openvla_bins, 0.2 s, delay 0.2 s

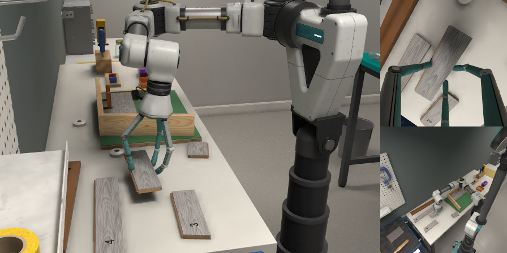R -110 104 1172, -16 92 35, 95 4 32, 54, tips 0 -40 199, 23 19 198, -22 19 198. Base. Camera 614, 1 -92 -40

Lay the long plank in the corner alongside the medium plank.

126 98 154 128 129 128 56 128 128 128 128 128 128 128 128 128 128 128 128
